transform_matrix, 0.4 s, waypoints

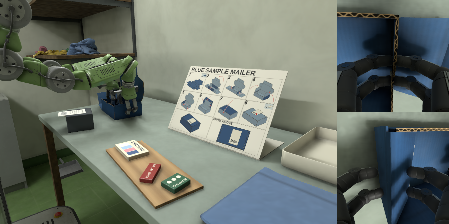R 526 -71 841, 10 38 -92, 6 92 39, 41, tips 19 -28 131, 18 28 131, -18 29 131, -18 -23 130. L 545 146 825, 1 -1 -100, 8 100 0, 0, tips 18 8 129, 18 -6 129, -18 -7 130, -18 7 130. Base. Camera 27 -1114 1141, 57 78 -27, 80 -60 -2
right matrix: -0.993 0.060 0.097 0.526 0.093 0.919 0.384 -0.071 -0.066 0.391 -0.918 0.841; gripper: 0.041; thumb: 0.019 -0.028 0.131; index: 0.018 0.028 0.131; middle: -0.018 0.029 0.131; ring: -0.018 -0.023 0.130
left matrix: -0.997 0.081 0.008 0.545 0.081 0.997 -0.005 0.146 -0.009 -0.005 -1.000 0.825; gripper: 0.000; thumb: 0.018 0.008 0.129; index: 0.018 -0.006 0.129; middle: -0.018 -0.007 0.130; ring: -0.018 0.007 0.130
base: 0.000 0.000 0.000

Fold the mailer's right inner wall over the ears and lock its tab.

right matrix: -0.970 0.052 0.236 0.527 0.088 0.986 0.141 -0.079 -0.225 0.158 -0.961 0.831; gripper: 0.017; thumb: 0.019 -0.023 0.129; index: 0.018 0.019 0.128; middle: -0.018 0.022 0.129; ring: -0.018 -0.018 0.129
left matrix: -0.997 0.082 0.004 0.544 0.082 0.997 -0.004 0.146 -0.004 -0.004 -1.000 0.822; thumb: 0.018 -0.004 0.121; index: 0.018 0.014 0.115; middle: -0.018 0.014 0.115; ring: -0.018 -0.015 0.115
